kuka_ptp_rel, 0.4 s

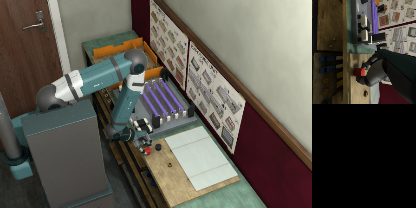R joints 91 70 134 -72 -47, 41 -371 855, -45 -31 -84, 58 -82 0, 12, tips 15 26 124, 15 63 125, 7 44 66. Torso joints 811. Base. Camera -1027 53 2225, 67 -29 -68, -40 -92 0

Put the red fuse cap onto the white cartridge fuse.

PTP_REL {A1 -1.20, A2 -8.57, A3 5.89, A4 2.68, A5 0.13}
GRIP(0.0)
SET_index({index_x 0.9, index_y -1.4, index_z -0.4})
SET_middle({middle_x 0.1, middle_y 1.1, middle_z -2.2})
